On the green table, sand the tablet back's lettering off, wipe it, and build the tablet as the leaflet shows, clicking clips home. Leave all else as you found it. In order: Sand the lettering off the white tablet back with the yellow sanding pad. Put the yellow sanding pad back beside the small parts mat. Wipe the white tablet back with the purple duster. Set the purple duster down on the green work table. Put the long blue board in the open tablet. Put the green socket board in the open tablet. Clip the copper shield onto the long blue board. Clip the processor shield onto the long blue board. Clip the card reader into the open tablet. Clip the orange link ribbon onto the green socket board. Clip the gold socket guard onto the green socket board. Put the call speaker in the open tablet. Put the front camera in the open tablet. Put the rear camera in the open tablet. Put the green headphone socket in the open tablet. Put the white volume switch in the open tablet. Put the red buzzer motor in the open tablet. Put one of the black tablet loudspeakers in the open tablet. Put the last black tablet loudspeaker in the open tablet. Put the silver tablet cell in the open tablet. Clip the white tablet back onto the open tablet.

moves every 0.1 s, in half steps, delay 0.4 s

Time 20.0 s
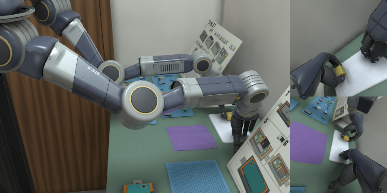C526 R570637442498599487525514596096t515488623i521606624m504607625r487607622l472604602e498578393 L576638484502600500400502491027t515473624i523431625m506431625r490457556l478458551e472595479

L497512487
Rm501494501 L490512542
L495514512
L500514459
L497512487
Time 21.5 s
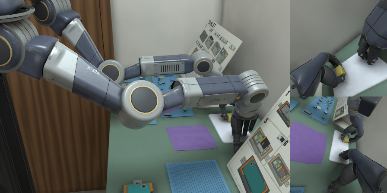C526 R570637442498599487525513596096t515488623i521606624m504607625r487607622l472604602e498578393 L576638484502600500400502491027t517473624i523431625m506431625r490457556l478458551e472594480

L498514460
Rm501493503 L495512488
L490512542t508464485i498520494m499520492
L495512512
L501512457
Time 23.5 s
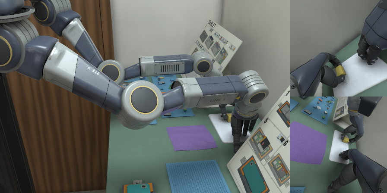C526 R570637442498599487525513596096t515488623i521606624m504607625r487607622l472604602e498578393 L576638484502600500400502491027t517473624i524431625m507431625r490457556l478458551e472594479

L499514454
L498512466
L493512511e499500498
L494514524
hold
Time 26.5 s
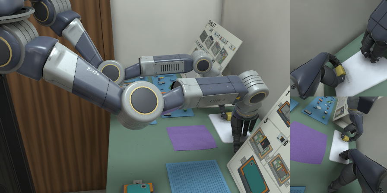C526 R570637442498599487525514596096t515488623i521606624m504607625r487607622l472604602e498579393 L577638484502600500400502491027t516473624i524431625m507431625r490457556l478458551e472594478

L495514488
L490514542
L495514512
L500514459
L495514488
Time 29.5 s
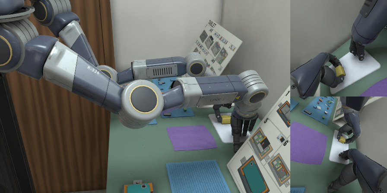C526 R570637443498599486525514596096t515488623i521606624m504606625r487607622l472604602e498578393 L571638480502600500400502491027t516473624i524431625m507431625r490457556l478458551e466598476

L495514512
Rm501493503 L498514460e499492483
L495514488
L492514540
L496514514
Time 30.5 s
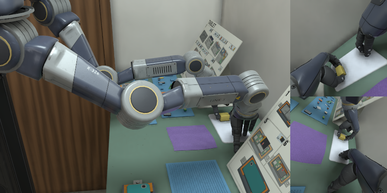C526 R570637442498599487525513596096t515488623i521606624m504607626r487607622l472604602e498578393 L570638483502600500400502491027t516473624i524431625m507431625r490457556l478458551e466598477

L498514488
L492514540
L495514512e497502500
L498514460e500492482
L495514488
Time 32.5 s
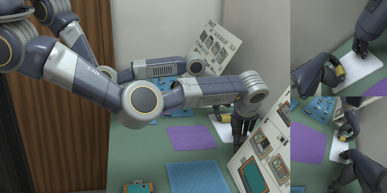C526 R570637442498599487525514596096t515488623i521606624m504607625r487607622l472604602e498578393 L571638480502600500400502491027t517473624i524431625m507431625r490457556l478458551e466598476

L500514459
L497514487e499498493
L492514543e499506508
L495514512
L501514460
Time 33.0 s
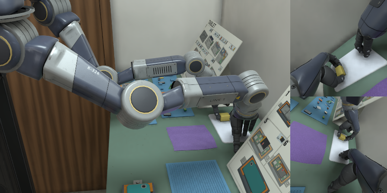C526 R570637443498599486525514596096t515488623i521606624m504606625r487607622l472604602e498578393 L570638481502600500400502491027t515473624i523431625m507431625r490457556l478458551e466598477

L498514488
L492514540
L495514512
L499514462
L497514490
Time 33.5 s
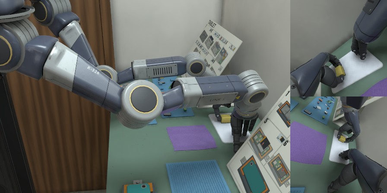C526 R570637443498599486525514596096t515488623i521606624m504606625r487607622l472604602e498578393 L571638479502600500400502491027t514473624i523431625m507431625r490457556l478458551e467598476

L492514540
L495514512
Rm501494502 L500514459
L497514487
L493514542e498506510
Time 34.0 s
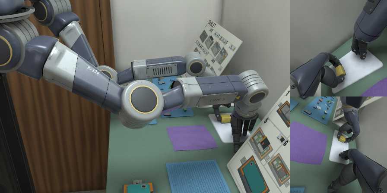C526 R570637442498599487525514596096t515488623i521606624m504606625r487607622l472604602e498578393 L570638482502600500400502491027t516473624i524431625m507431625r490457556l478458551e466598476

L496514514e499500498
L500514459
L495514488
Rm501494502 L492514543
L496514514
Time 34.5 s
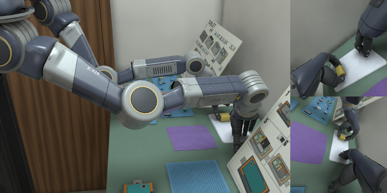C526 R570637442498599487525513596096t515488623i521606624m504607625r487607622l472604602e498578393 L570638484502600500400502491027t517474624i524431625m507431625r490457556l478458551e466598477

L500514459
L497514487
L493514542
L496514514
L499514462
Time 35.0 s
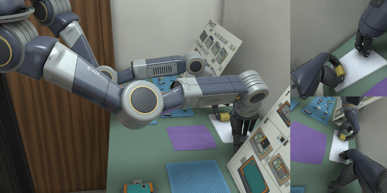C526 R570637442498599486525514596096t515488623i521606624m504606625r487607622l472604602e498578393 L570638481502600500400502491027t515473624i523431625m507431625r490457556l478458551e467598477

L497514487
L492514540e498506510
Rm501495502 L495514512e499500498
L500514459
L498514488
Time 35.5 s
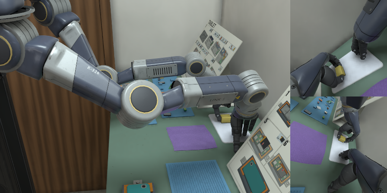C526 R570637443498599486525514596096t515488623i521606624m504606625r487607622l472604602e498578393 L571638479502600500400502491027t514473624i523431625m507430625r490457556l478458551e467598476

L493514542
L494514515
L498514460
L497514487
L492514540
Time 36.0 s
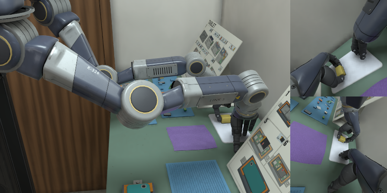C526 R570637442498599487525513596096t515488623i521606624m504607625r487607622l472604602e498578393 L570638481502600500400502491027t516473624i524431625m507431625r490457556l478458551e467597476

L496514514
L501514460
L498514488
L492514540e498506510
Rm501495501 L495514512
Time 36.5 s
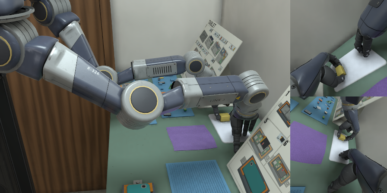C526 R570637442498599487525513596096t515488623i521606624m504607625r487607622l472604602e498578393 L570638484502600500400502491027t517473624i524431625m507431625r490457556l478458551e466598477

L499514462
L497514490
L492514540
L495514512
L501514460
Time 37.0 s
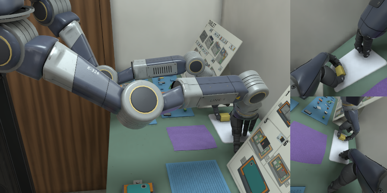C526 R570637442498599486525514596096t515488623i521606624m504606625r487607622l472604602e498578393 L570638481502600500400502491027t515473624i523431625m507431625r490457556l478458551e466598476

L497514490
R494518492 L492514540
Rm501494503 L495514512
L501514460
L497514487e498498491
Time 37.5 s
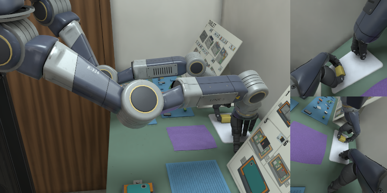C526 R570637443498599486525514596096t515488623i521606624m504606625r487607622l472604602e498578393 L571638479502600500400502491027t514473624i523431625m507430625r490457556l478458551e467597476

L492514540
L495514512
L499514462
L497514490
L493514542
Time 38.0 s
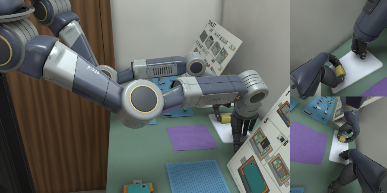C526 R570637443498599487525513596096t515488623i521606624m504606626r487607622l472604602e498578394 L570638481502600500400502491027t516473624i524431625m507431625r490457556l478458551e467598476

Rm500495501 L495514512
L500514459
L498514488
L493514542
L495514512
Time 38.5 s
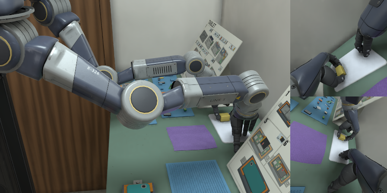C526 R570637442498599487525513596096t515488623i521606624m504607626r487607622l472604602e498578393 L570638484502600500400502491027t517473624i524431625m507431625r490457556l478458551e466598477

L500514459e499492483
L497514487e498496491
L493514542
L496514514
L500514456
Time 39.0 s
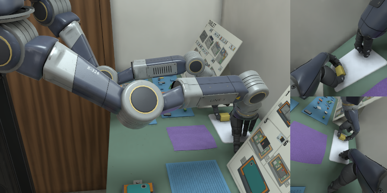C526 R570637442498599486525514596096t515488623i521606624m504606625r487607622l472604602e498578393 L570638481502600500400502491027t515473624i523431625m507431625r490457556l478458551e466598477

L498514466
Rm501495503 L495514509
L494514524t506465485i499520493m498520492
L496514517
hold
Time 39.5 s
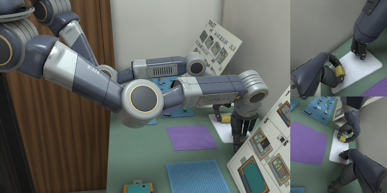C526 R570637443498599486525514596096t515488623i521606624m504606625r487607622l472604602e498578394 L571638478502600500400502491027t514473624i523431625m507430625r490457556l478458551e467597475

Lt502464486i497519494m499518493
L496514501
L497514484
Rm500494501 L498514473
Rm500494501 L495514512
L492514553
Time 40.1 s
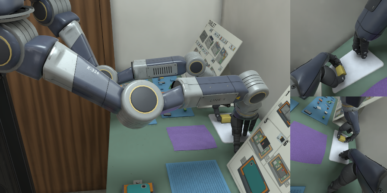C526 R570637442498599487525513596096t515488623i521606624m504607626r487607622l472604602e498578393 L570638481502600500400502491027t518474624i526431625m506431625r490457556l478458551e467598476

L496514517
L501514460
L497514487e498498491
L492514540
Rm500495502 L495514512
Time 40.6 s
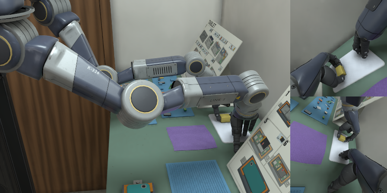C526 R570637442498599487525513596096t515488623i521606624m504607625r487607622l472604602e498578394 L570638483502600500400502491028t518474624i525431625m505431625r490457556l478458551e466598477

L499514462
Rm500494502 L497514490
L492514540
Rm501495502 L496514511
L500514459
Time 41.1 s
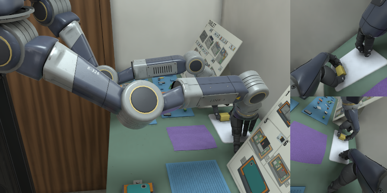C526 R570637442498599487525514596096t515488623i521606624m504607625r487607622l472604602e498578393 L570638483502600500400502491028t516474624i525431625m505431625r490457556l478458551e467598476

L498514488
L493514542
L496514514
L499514462
L495514488e496498493
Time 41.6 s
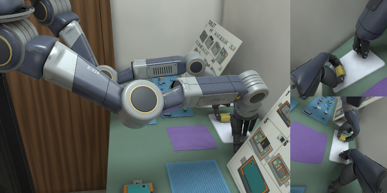C526 R570637443498599486525514596096t515488623i521606624m504606625r487607622l472604602e498578393 L570638480502600500400502491028t514473624i525431625m505430625r490457556l478458551e467597476

L492512543
L494504534
L498494491
L500486484
L499478506
